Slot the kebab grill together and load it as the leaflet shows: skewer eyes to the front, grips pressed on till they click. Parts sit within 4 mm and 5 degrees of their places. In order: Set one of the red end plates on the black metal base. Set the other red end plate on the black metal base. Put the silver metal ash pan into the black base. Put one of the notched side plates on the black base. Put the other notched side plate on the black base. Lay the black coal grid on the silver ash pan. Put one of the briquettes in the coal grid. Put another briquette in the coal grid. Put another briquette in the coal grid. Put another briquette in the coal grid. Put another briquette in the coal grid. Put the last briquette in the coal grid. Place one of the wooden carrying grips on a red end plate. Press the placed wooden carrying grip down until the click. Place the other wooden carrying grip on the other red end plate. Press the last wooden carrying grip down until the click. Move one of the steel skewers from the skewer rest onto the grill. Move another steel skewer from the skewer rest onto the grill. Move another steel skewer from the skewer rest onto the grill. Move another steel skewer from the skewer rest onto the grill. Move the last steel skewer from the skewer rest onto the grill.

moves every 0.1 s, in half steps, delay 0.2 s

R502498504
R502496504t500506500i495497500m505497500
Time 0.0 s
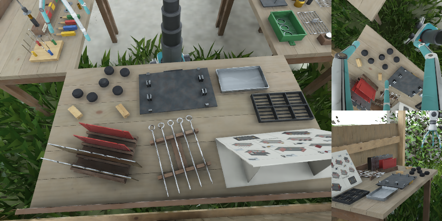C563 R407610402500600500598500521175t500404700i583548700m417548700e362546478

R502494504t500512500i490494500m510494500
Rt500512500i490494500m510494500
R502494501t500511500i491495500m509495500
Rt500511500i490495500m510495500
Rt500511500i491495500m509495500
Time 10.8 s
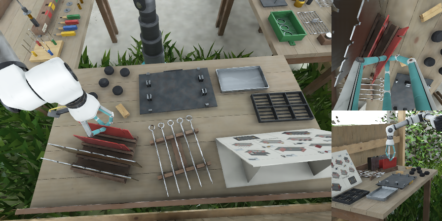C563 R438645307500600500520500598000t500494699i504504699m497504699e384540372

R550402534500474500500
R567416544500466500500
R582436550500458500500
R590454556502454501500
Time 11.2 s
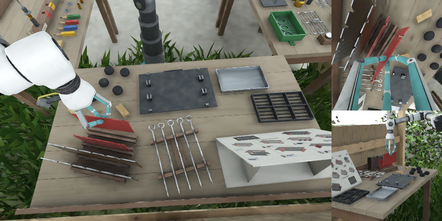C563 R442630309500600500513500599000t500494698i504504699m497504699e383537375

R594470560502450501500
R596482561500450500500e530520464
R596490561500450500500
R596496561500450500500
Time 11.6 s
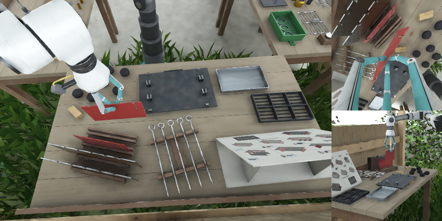C563 R455622317499600500490500599000t500494698i504504699m497504699e385537372

R596502561501450498500
R596506561501448498500
R598510562501448498500
R598512562501448498500
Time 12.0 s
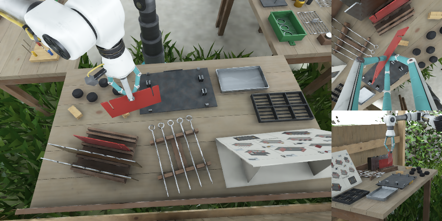C563 R470622326499600500463500593000t500494698i504504699m497504699e391540366

R598516562500450500500
R596516561500450500500
R595516563500450500500
R595516563501448498500
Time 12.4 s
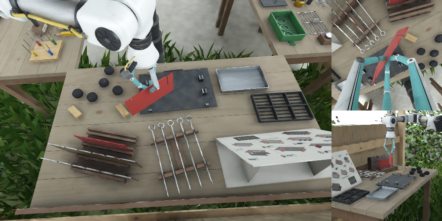C563 R485625335500600500439500579000t500494698i504504699m497504699e399545358

R595516563501448498500
R595516563498450499500
R596516561498450499500
R596516561498450499500
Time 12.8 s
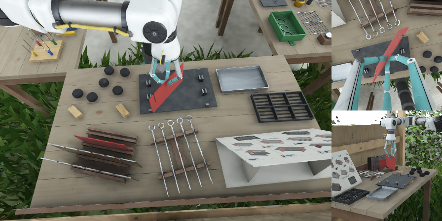C563 R500628345500600500420500559000t500494698i504504699m497504699e412553350

R596516561501450498500e598546472
R595516563501450498500e599544477
R595516563500448500500e606540481
R593516562498448499500
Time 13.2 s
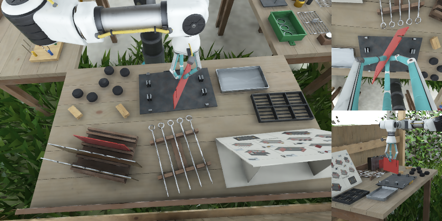C563 R515632354500600500407500536000t500494698i504504699m497504699e427561344

R588516559498452499500
R582514553499456497500
R567510544501464498500
R551506535500472500500
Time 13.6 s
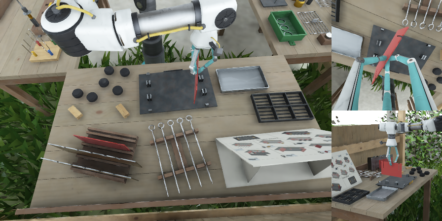C563 R530635363500600500400500509000t500494698i504504699m497504699e445568342

R531502523
hold
hold
hold
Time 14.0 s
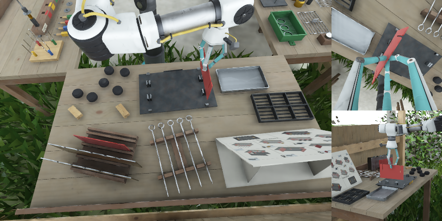C563 R540638369500600500400500491000t500494698i504504699m497504699e456572342

hold
hold
hold
R497494505
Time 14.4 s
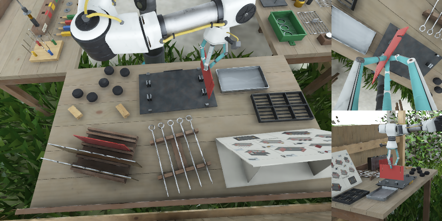C563 R540638369500600500400500491000t500494698i504504699m497504699e456572342

hold
hold
hold
hold
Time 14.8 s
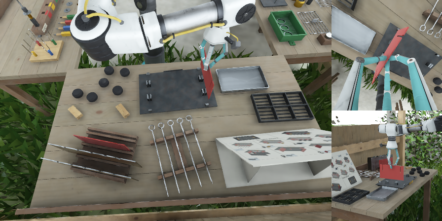C563 R540638369500600500400500491000t500494698i504504699m497504699e456572342

R496506500500498500500
R492518498
R492528498
R493530500
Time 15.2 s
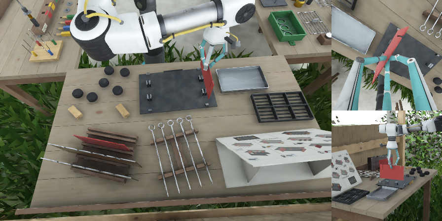C563 R540638369500600500400500490000t500494698i504504699m497504699e456572342

R496528502
R499528502
R501530503
R502528504
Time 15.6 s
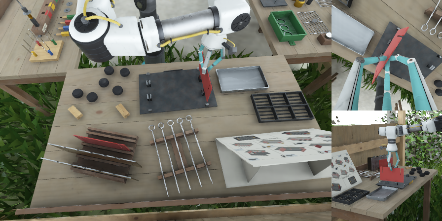C563 R539643369500600500401500490000t500494698i504504699m497504699e455573342

R501520505
hold
hold
hold
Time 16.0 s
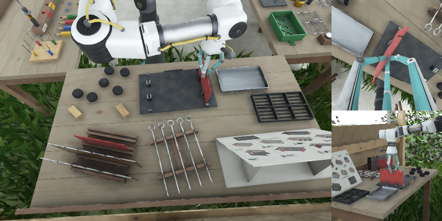C563 R539648369500600500401500490000t500494698i504504699m497504699e455575343

R501498503t500524490i473483485m527483485
R501494503t500508497i490494496m510494496
R501480503t500499500i501500500m499500500
R499460502t500499500i501500500m499500500
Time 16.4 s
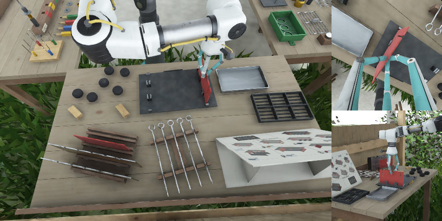C563 R540649369500600500401500490000t500494699i504504699m496504699e455575343

R497434501500498500500t500499499i501500499m499500499
R489418498500496500500t500499499i501501499m499501499
R477412489500492500500t500495500i505502500m495503500
R459418476500486500500t500492501i508504501m492504501
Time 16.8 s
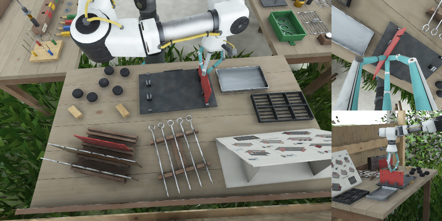C563 R540643369500600500401500489003t500491699i506505699m494505699e455574342

R433428460500476500500
R410440444500468500500i504501500m496501500
R391454433500462500500t500499500i502500500
R383468427500458500500t500499500
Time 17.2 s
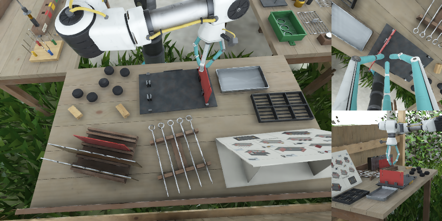C563 R533631364500600500402500481020t500484699i513509699m487509700e449569342

R378480423499458502500
R376490422499456502500
R376496422499456502500
R376500422500456500500
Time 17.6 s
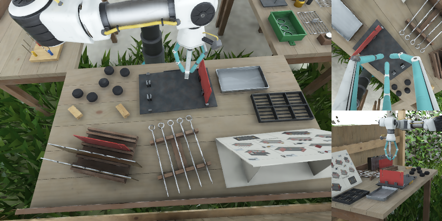C563 R515626352500600500408500460021t500483699i515509699m486509699e429561344

R376502422500456500500e388444557
R374504421500456500500
R374504421500456500500
R374506421500456500500
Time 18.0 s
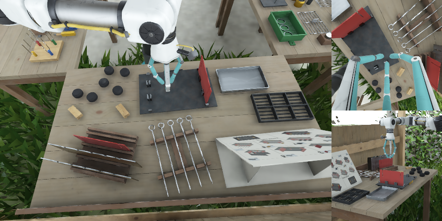C563 R496627340500600500420500440021t500483699i515509699m486509699e410551351

R374504421500456500500
R376504422500454500500
R377504421498454499500
R374506421497454501500e457484542
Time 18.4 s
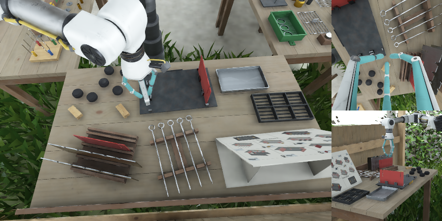C563 R477628327500600501437501423021t500483699i515509699m486509699e396544361

R374504421497456501500e462492538
R376504422499456502500
R383504427500458500500
R393504433500462500500
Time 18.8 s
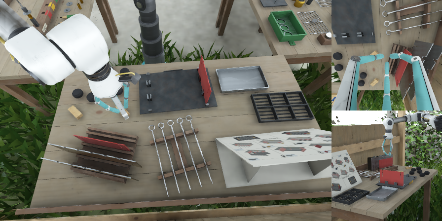C563 R457629314500600500457500410021t500483699i515509699m486509699e388540368

R411502446499468502500
R434500459497476501500
R459500476499484502500
hold
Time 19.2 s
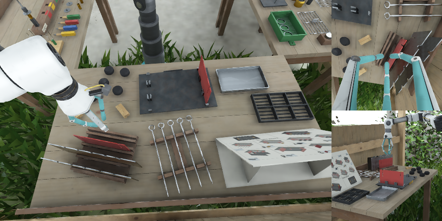C563 R441630303500600501476501403021t500483699i515509699m486509699e385540371

hold
hold
hold
hold
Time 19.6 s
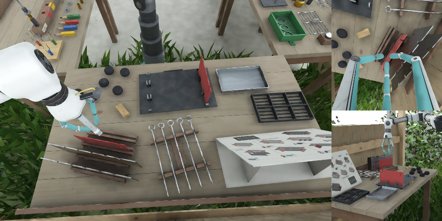C563 R437631301500600501481501402021t500483699i515509699m486509699e385540372

hold
R503498502
hold
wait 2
R502496501
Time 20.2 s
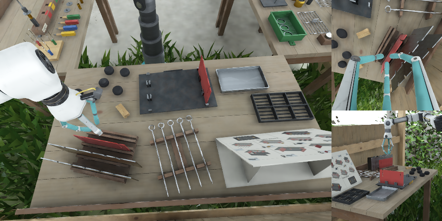C563 R437631301500600500481500402021t500483699i515509699m486509699e385540372

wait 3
R498510492498500499500
R493524480
R490544466
R488560461
R490568466e525534469
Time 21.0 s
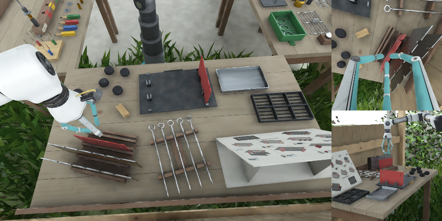C563 R437632299500600500481500402021t500483699i515509699m486509699e385540371

R493572480
R497564494
R499554502
R501534503
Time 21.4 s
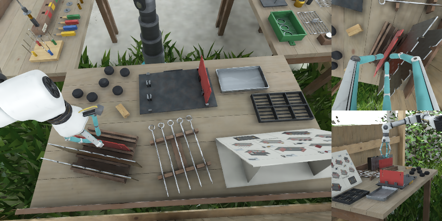C563 R436642293500600500481500402021t500483699i515509699m486509699e389544367

R501518503
hold
hold
hold
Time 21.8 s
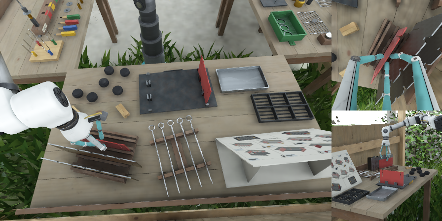C563 R435649293500600500481500402021t500483699i515509699m486509699e390545366

hold
hold
hold
R500496504
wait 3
Rt500502500i498499500m502498500
Rt500504500i496497500m504497500
Rt500504500
